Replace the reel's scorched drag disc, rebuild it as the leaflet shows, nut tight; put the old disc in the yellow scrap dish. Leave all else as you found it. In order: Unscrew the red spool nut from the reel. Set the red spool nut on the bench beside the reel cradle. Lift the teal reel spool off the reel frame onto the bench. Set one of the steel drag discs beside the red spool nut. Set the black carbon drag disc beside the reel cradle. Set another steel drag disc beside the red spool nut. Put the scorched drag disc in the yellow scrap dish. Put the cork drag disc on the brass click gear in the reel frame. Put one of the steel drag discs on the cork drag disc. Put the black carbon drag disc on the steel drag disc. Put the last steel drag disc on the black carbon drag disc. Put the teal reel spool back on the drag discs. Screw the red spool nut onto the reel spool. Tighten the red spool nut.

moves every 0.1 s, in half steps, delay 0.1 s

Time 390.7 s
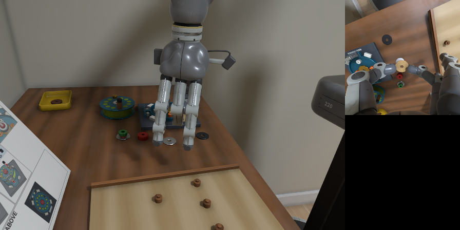C527 R509566385500600500489500401025t500473658i530601673m500521660r470602673e578433413

R479480605502432499500
R480482606502432499500
R479482603500432500500
R483490581500446500500
R491500554503466501500
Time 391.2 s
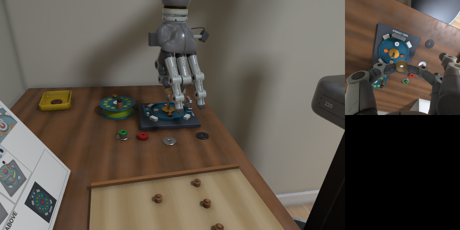C527 R503561414500600499550499414025t500473658i530600673m500521660r470601673e585439429

R494504527503482501500
hold
hold
hold
hold
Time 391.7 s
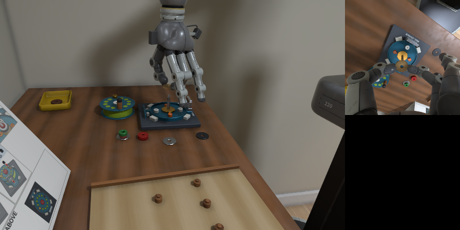C527 R501561419500600500560500420025t500473658i530600673m500521660r470601673e585442433

hold
hold
R501518497
R501534497
R499536498
R500526500e490516513
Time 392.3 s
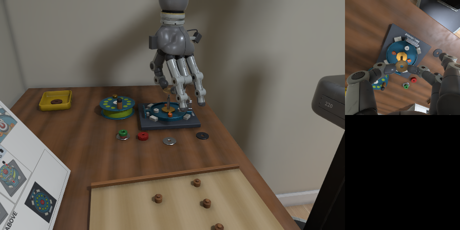C527 R502565418500600500560500420025t500473658i530600673m500521660r470601673e584443434

R502522499
R502524499
R500528500
R500532500
R500532500
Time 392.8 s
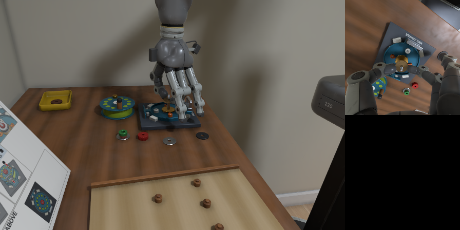C527 R502572418500600500560500420025t500473658i530600673m500521660r470601673e581447436

R499528498
R500516500
hold
R502500499
hold
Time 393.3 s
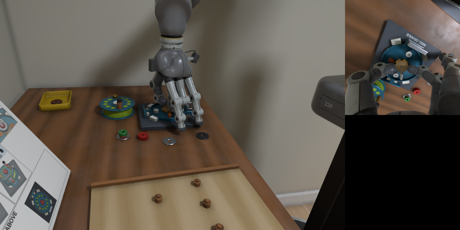C527 R502578418500600500560500420025t500473658i530600673m500521659r470601673e578449438

Rm500496499r500499500
R500500500500498500500t500501500m500499500
Rt500499500m500501500r500501500
Rt500498500m500502500r500501500
R500498500500502500500t500496500m500504500
R500482500m500504500
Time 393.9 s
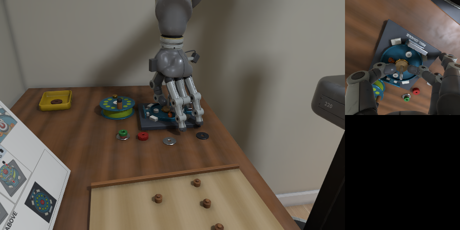C527 R502578418500600500561500421026t500472658i530600673m500522659r470602673e578449438

R500460500i500507496m500504500r500506496
R500438496500506500500t500499500i500515491m500503500r500515491
R500430485500518500500i500518489r500516489
R502456464499546498500i500516489r500515489e499452437
R502488445499570498500i500510492m500501500r500506495e476452419
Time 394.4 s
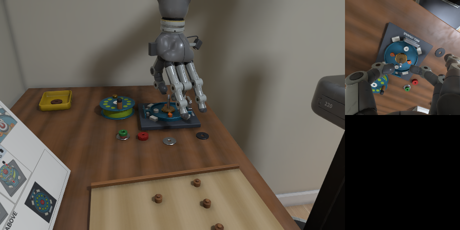C527 R502566417499600500555500416034t500469658i530613666m500527660r470615665e583442433

R498504434500582500500t500501500i500506495r500508493e473466431
R500506435500584500500r500508493e477480447
R504508437500584500500i500502498r500505496e480486452
R503508436500584500500r500505496e480488454
R502510434500582500500r500502498
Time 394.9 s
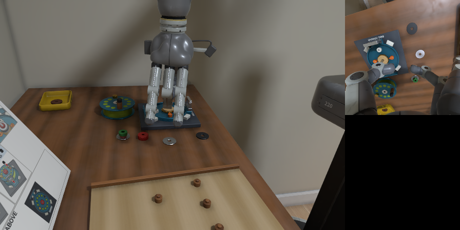C527 R502566400500600500483500401035t500470658i530624658m500528660r470623659e577434415

R501516436498582501500r500501499
R501522445498570501500r500501499
R502526469500540500500r500502498
R502524488500514500500
R501514497
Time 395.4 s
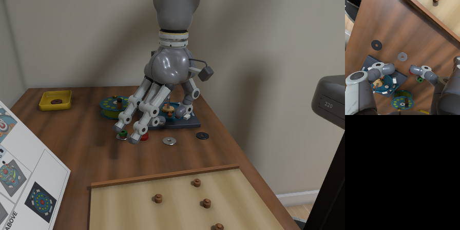C527 R503571385500600500426501432035t500470658i530624657m500528660r470623658e571433405

hold
hold
hold
hold
hold
hold
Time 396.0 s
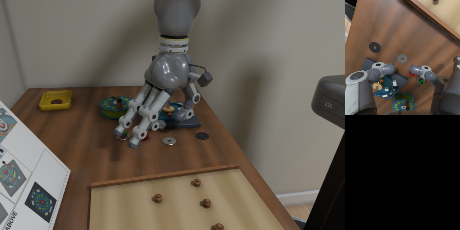C527 R503573385500600500426500433035t500470658i530624657m500528660r470623659e570433405

R498516501
R498534501
R498546501
R500548500
R502538499
